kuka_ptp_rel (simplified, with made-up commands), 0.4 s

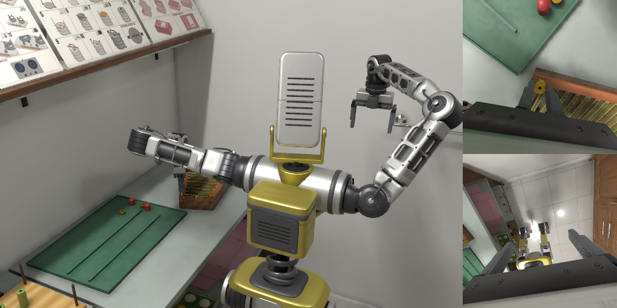R joints 153 29 -121 88 -38 99 -132, 376 -148 434, 0 0 -100, 0 -100 0, 110. L joints 47 110 -69 105 99 -67 -64, 257 547 93, 0 0 -100, 87 50 0, 23. Torso joints 390. Base. Camera -1030 -328 960, 81 41 -42, 44 -90 -1

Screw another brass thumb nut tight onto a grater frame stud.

R: PTP_REL {A1 -0.02, A2 -0.05, A3 0.00, A4 -0.05, A5 0.01, A6 0.00, A7 0.00}
L: PTP_REL {A1 -0.19, A2 -0.25, A3 -0.43, A4 -0.23, A5 -0.15, A6 0.57, A7 -0.07}
L: GRIP(0.0)
